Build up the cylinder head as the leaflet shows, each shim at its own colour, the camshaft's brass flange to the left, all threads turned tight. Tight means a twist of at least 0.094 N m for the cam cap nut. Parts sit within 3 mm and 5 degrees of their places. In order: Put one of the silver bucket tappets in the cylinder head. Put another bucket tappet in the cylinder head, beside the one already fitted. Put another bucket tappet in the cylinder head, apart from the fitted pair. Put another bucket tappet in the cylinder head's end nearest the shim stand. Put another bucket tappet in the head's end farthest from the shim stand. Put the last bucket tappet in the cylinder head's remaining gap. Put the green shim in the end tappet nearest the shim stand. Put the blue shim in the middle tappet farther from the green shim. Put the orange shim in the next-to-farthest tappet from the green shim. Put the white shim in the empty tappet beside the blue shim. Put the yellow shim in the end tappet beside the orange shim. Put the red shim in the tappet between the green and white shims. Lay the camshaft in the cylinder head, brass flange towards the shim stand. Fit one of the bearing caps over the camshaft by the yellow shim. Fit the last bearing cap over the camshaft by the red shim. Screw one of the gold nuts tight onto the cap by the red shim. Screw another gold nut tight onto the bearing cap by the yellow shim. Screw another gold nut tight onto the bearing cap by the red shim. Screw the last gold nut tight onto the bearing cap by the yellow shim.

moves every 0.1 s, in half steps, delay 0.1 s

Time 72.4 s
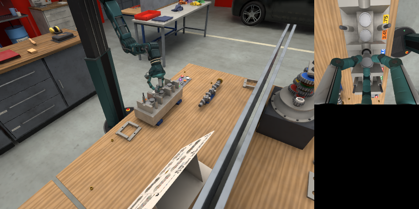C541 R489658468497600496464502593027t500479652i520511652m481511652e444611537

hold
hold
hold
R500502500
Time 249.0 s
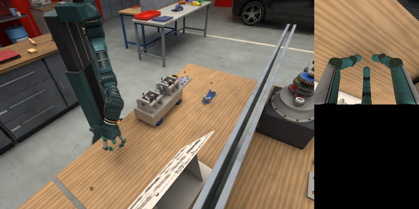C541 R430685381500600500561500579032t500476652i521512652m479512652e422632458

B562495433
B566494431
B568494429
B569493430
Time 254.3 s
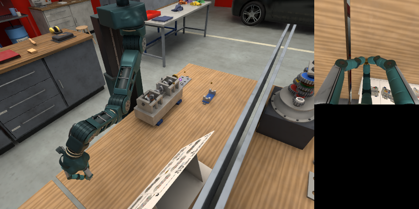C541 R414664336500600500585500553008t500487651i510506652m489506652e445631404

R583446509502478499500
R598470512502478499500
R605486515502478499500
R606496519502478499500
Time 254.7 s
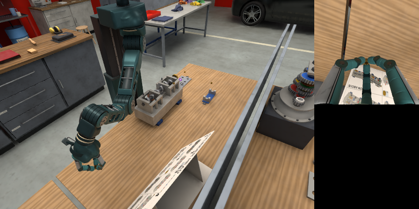C541 R435653339500600500573500568008t500487651i510506652m489506652e455634404

R606496522500478500500
R605496525500478500500
R604494526502478499500
R603494529502478499500
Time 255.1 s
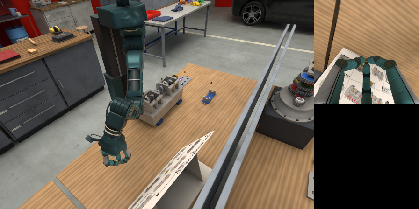C541 R455652343499600500563501578008t500487651i510506652m489506652e467638407

R605494530500478500500
R603494534500478500500
R601494535502478499500
R601494538502476499500
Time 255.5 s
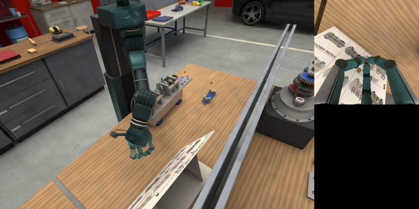C541 R478651350499600499549501587008t500487651i510506652m489506652e479641411

R600494541502474499500
R596494542502472499500
R594494543500468500500
R591494546499466498500
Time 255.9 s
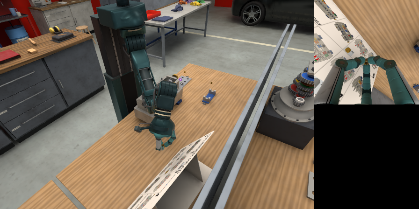C541 R502650360499600500527500596008t500487651i510506652m489506652e490642416

R590496547502464499500
R589496550502472499500
R591494551502480499500
R591494556500484500500
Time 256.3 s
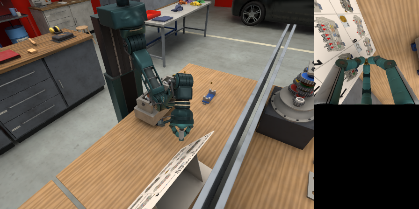C541 R519649370500600500507500600008t500487651i510506652m489506652e499642422

R588494558500482500500
R581494556502476499500i491493495m509493495
R571494549502468499500i491493495m509493495
R564494546500464497500i491493495m509493495
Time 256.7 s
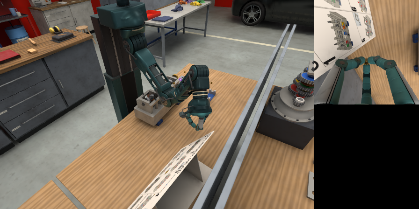C541 R540647383499600500487500599008t500487651i510506652m489506652e509641429

R561496546499464498500i491493495m509493495
R567496554500466500500i491493495m509493495
R576494562502472499500i491493494m509493494
R578494568502484499500i491493494m509493494
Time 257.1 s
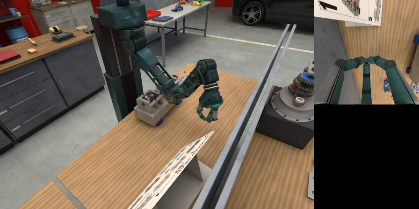C541 R552646393500600500465500594008t500487651i510506652m489506652e516640436

R578494571500494500500i491493494m509493494
R578494574500502500500i491493495m509493495
R577494577499506498500i491493495m509493495
R576494578i491493495m509493495
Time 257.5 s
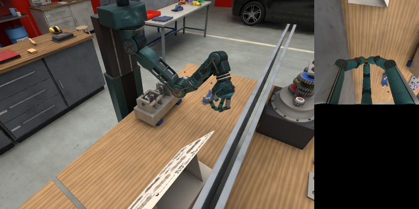C541 R570645409500600500462500592008t500487651i510506652m489506652e525636446

R574492579502498499500i491493494m509493495
R569492578502490499500i491493494m509493495
R562494576500484500500i491493494m509493494
R553494568500484500500i491493494m509493494
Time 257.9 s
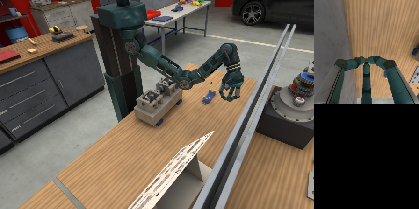C541 R585644426500600500458500591008t500487651i510506652m489506652e533631456

R543496555502486499500i491493495m509493495
R523498530i491493495m509493495
R507498509i491493495m509493495
Ri491493494m509493494
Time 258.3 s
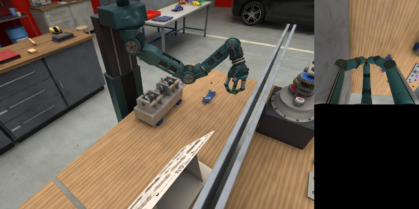C541 R593643436500600500451500587008t500487651i510506652m489506652e535628460

Ri491493494m509493494
Ri491493494m509492494
Ri491493495m509493495
Ri491493495m508493495
